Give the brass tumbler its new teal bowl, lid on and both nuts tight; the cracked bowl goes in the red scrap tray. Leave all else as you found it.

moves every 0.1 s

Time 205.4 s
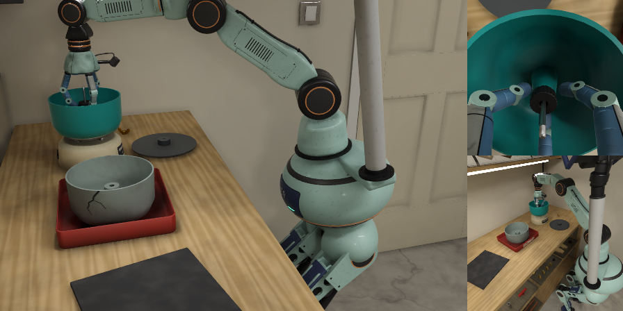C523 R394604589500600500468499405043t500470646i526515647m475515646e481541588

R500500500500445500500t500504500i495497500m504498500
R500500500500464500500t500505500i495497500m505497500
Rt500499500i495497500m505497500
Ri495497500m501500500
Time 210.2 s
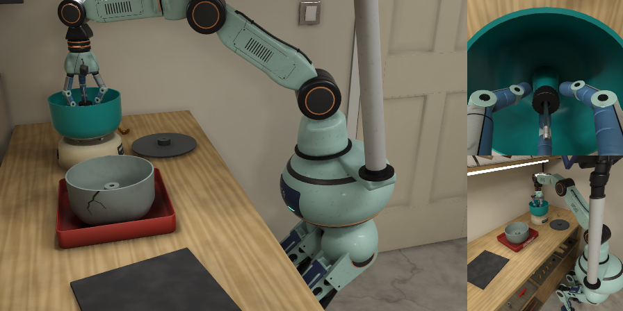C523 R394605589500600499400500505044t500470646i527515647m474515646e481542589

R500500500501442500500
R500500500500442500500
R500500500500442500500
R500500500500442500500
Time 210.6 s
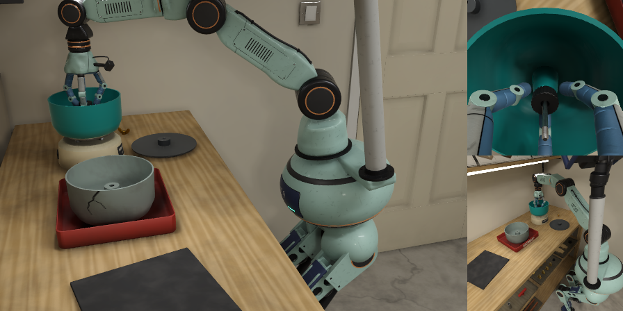C523 R394605589500600499431499427044t500470646i527515647m474515646e481542589

R500500500500442500500
R500500500501441500500
R500500500501442500500
R500500500500442500500
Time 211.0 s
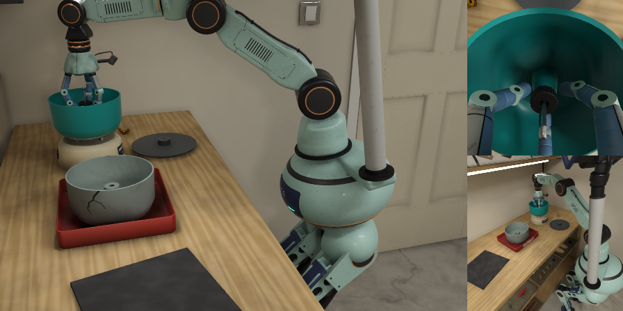C523 R394605589500600500512500401044t500470646i527515647m474515646e481542588

R500500500500443500500t500505500i495498500m504498500
R500500500500442500500
R500500500500446500500t500505500i495497500
R500500500500465500500t500502500i495497500m504498500
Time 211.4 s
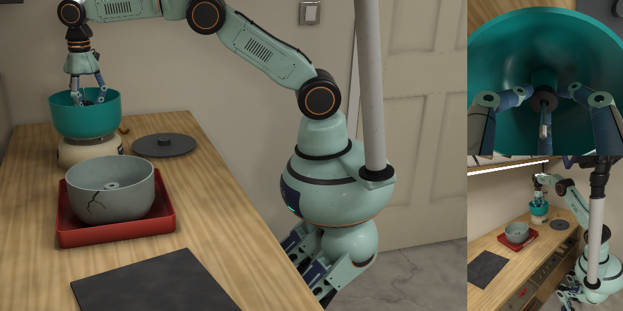C523 R394605589500600499582499443036t500474647i522513647m478513646e481542589

Rt500499500i495497500m504498500
Ri495497500m504498500
Rt500506498i493496497m505497498
R499500500t500517494i481489490m517490491
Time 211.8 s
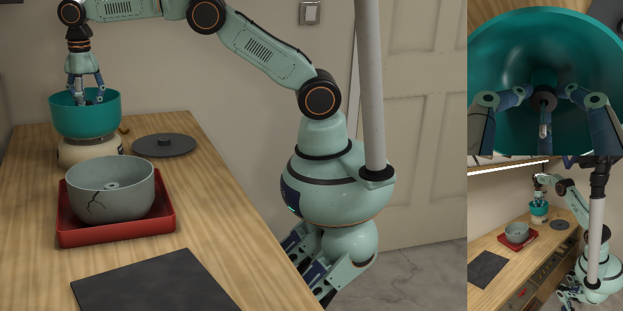C523 R394605589500600499588499452032t500474647i520511647m480511647e481542589

Rt500522490i475486483m524486485
Ri475486484
R500499500500503500500i474485483m524486485
R500499500500521500500t500521490i473484482m525485484
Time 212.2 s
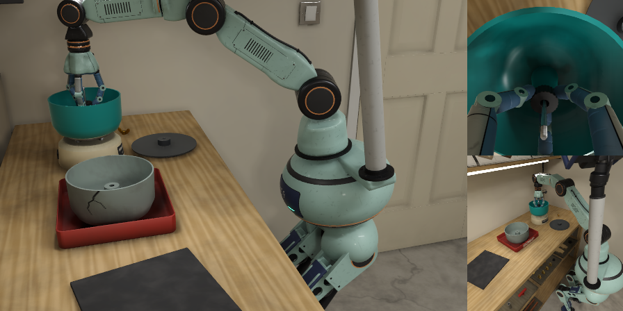C523 R394605589501600499585499447029t500476646i519511646m481512646e481542589

R500499500500540500500
R500499500500549500500t500522489i472484481m527484482
R500499500500550500500t500524488i469482478m530483480
R500499500500550500500t500526486i467481476m531482478
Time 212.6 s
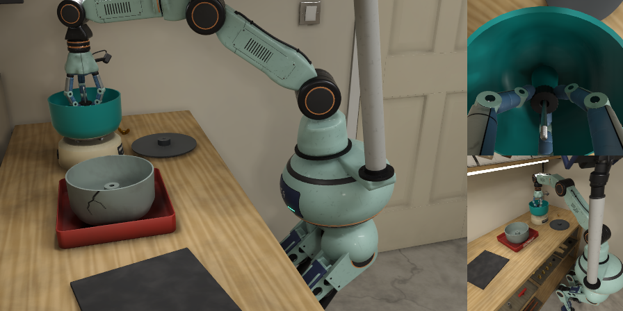C523 R394605589500600499529499404029t500477646i519511646m481512646e481542589

R500499500500550500500
R500499500500551500500
R501499500500551500500
R501499500500550500500
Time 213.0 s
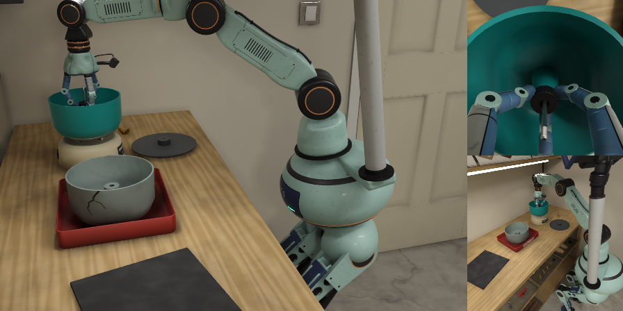C523 R394605589500600499463500407028t500477646i518511646m481512646e481542589

R501499500500550500500
R501499500500550500500
R501499500500550500500
R501499500500550500500
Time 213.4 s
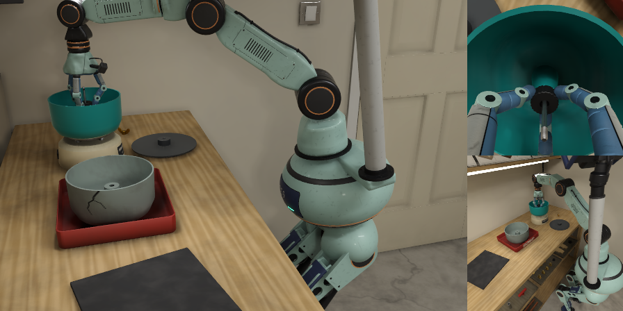C523 R394605589500600500406500465028t500477646i518511646m481512646e481542588

R501499500500550500500
R501499500499550500500
R501499500499551500500
R502499500500550500500
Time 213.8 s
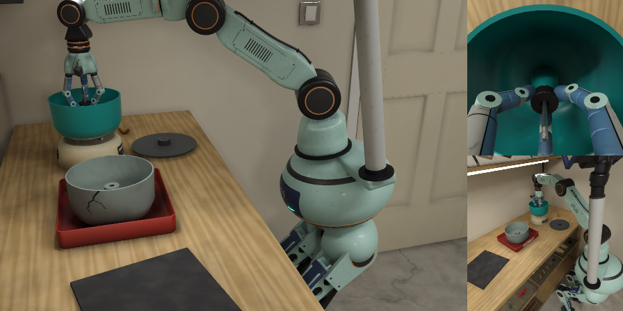C523 R394605589500600499408500539028t500477646i518511646m481512646e481542589

R502499500500550500500
R501499500500551500500
R501499500500548500500i467482476m531481477
R501499500500539500500
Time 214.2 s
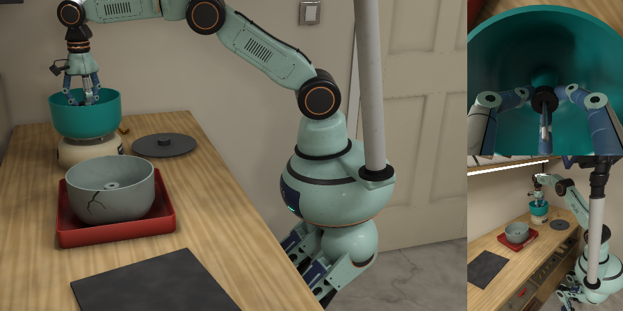C523 R394605589500600500457500590028t500477646i518512646m481512646e481542589

R502499499499529500500
R502499499499523500500
R501499499500522500500
R501499499500522500500
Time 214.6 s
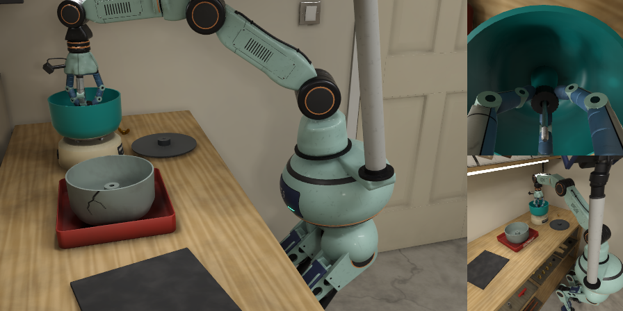C523 R394605589500600500487500599028t500477646i519512646m481512646e481542589

R501499499500523500500
R501499499500523500500
R501499499500522500500
R501499499499522500500
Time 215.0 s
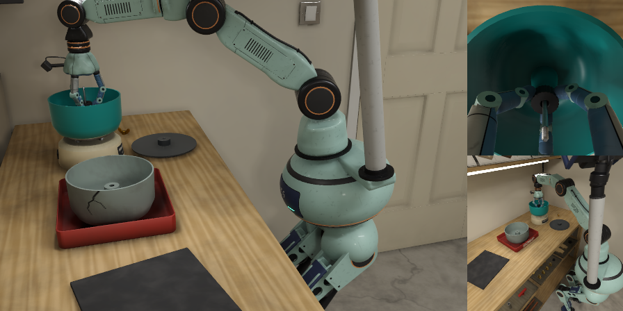C523 R394605589500600500525500597028t500477646i519511646m482513645e481542589

R501499499499523500500
R501499499500523500500
R501499499500523500500t500525487i465484476m529480478
R501499500500523500500
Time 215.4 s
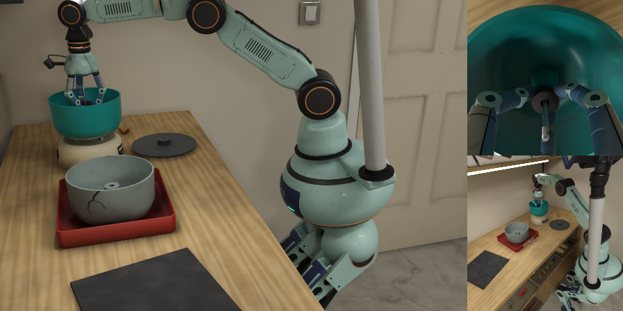C523 R394605589500600500552500585029t500478646i521508646m485516645e481542589

R501499500500523500500i463488476m526477479
R500499499500523500500
R500499500499523499500i461490476m523474480
R500499500499523499500
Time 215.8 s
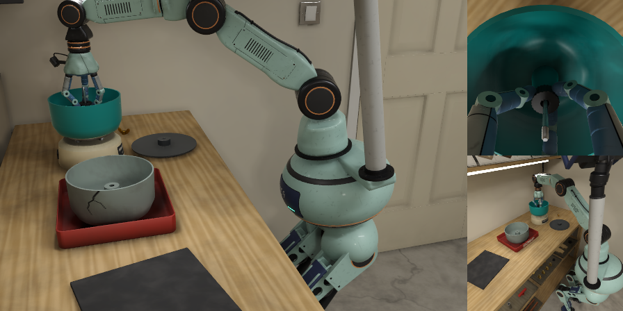C523 R394605589500600499580500560029t500478645i522506646m487518645e481542589

R500499500500523500500i459492474m521471480
R501498500500518500500i459493474m521469479
R501498500500512500500
R501499500500509500500t501524487i459496475m519467479
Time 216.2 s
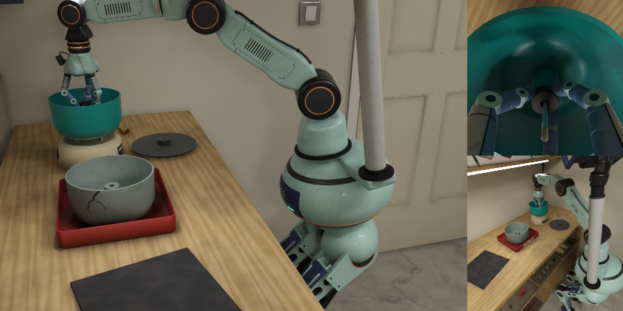C523 R394605589500600499591500542028t500478645i522505646m488519644e481542589

R501498499500509500500
R501500500500498500500t501525487i458498475m518465479
hold
Rt501525487i458499475m517464479
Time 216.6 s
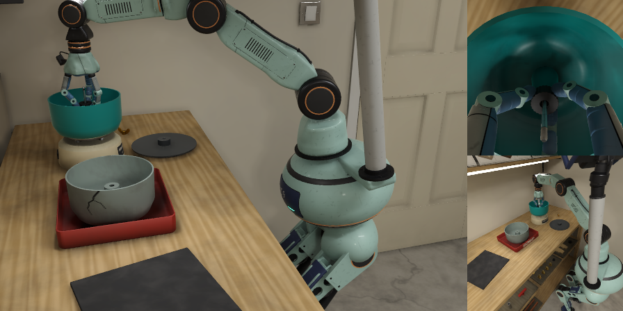C523 R394605589499600499590501543028t500478646i521507646m487518645e481541589

Rt501525486m518464478
Rt501525486i459499475m517463478
R500499499500500500500t501516493i472497487m517477487
R500499499500494499500t500503499i495499499m502496499
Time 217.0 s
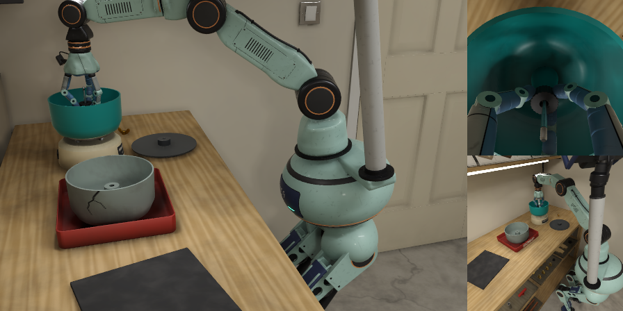C523 R394605589499600499590501544028t500477646i519509646m486518645e481541589

R500499499500492499500t500498500i502500500m499501500
R500499499500495500500t500497500i503501500m497502500
R501496499500499501500t500492500i507505499m492503500
R501488500500500502500t500489500i509507499m488503500
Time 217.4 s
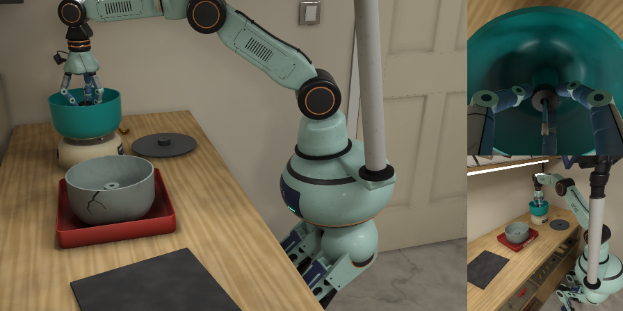C523 R394604589499600499586501552040t500471646i525512646m481520645e481541589

R501479500500500504500t500493501i507507500m488499501
R501471500500500506500i503504500m492497501
R502468499501501507500
R502471500501501507500
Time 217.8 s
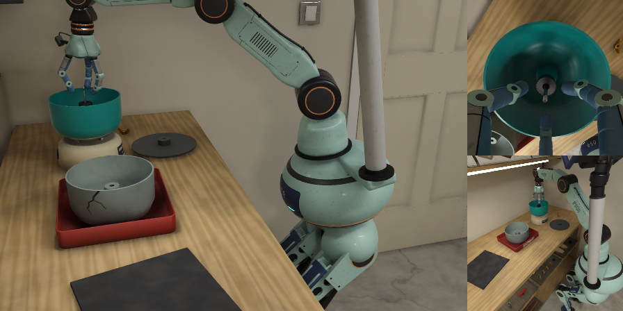C523 R394591589490600500586509551052t500466647i530517646m471518646e487535588

R504478502500499507500t500499499i501501500m498500500
R512486506500495505500
R522492511502489503500t500499500m499500500
R533497518504480502500
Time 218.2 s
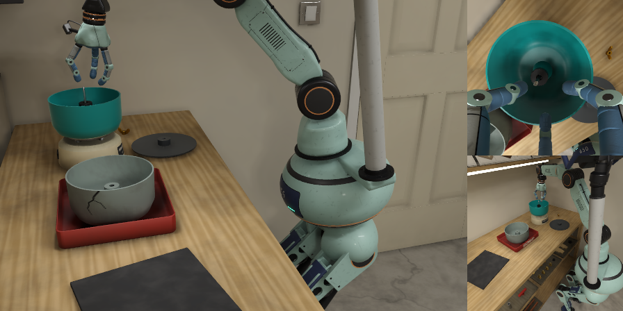C523 R399586591484599500580514558054t500465646i530517646m470518646e496525589

R542501523505470500500
R548507526507460499500
R549512526508454499500
R546518524509451499500
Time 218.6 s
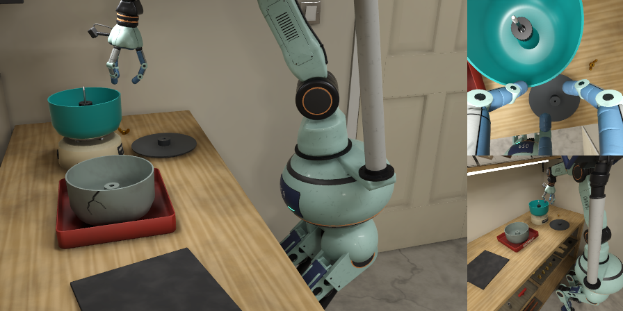C523 R421590603482598499529506596054t500465647i531518646m470518646e514514590

R541524522509450498500
R535532519509450497500
R528539515508450496500
R524543513507450495500
